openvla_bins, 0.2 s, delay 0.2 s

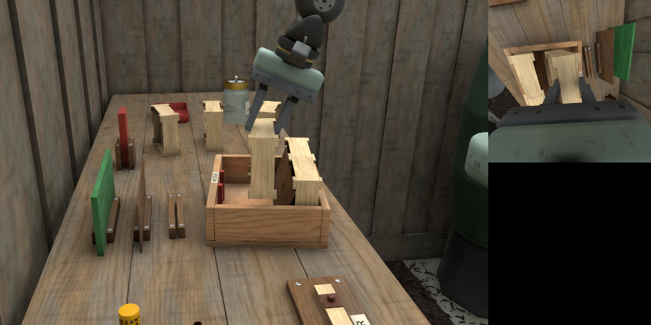R 31 -58 807, -38 86 33, -92 -36 -13, 35. Camera 437, 1 -93 -37

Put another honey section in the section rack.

129 133 130 128 129 126 70
